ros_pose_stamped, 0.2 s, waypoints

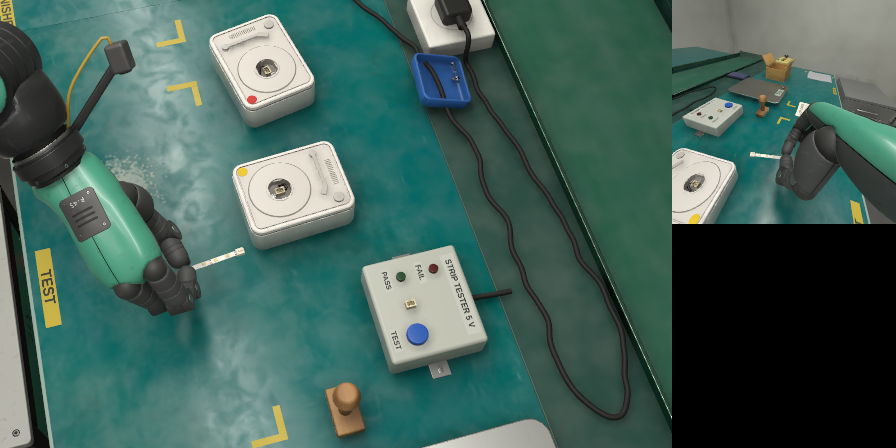R 530 -268 816, 41 -3 -91, 3 -100 4, 0, tips 24 47 133, 28 67 136, 9 55 85. Camera 549 -668 1656, 15 44 -89, 96 -27 3
pose: {position: {x: 0.5298, y: -0.2675, z: 0.8158}, orientation: {x: 0.978, y: 0.019, z: 0.209, w: 0.019}}
gripper: {position: 0.0000}
thumb: {thumb_x: 0.0244, thumb_y: 0.0471, thumb_z: 0.1329}
index: {index_x: 0.0276, index_y: 0.0674, index_z: 0.1355}
middle: {middle_x: 0.0090, middle_y: 0.0549, middle_z: 0.0850}

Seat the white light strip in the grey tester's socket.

pose: {position: {x: 0.5606, y: -0.2792, z: 0.8559}, orientation: {x: 0.981, y: 0.124, z: 0.120, w: 0.085}}
gripper: {position: 0.0002}
thumb: {thumb_x: 0.0245, thumb_y: 0.0484, thumb_z: 0.1323}
index: {index_x: 0.0279, index_y: 0.0656, index_z: 0.1347}
middle: {middle_x: 0.0090, middle_y: 0.0542, middle_z: 0.0847}
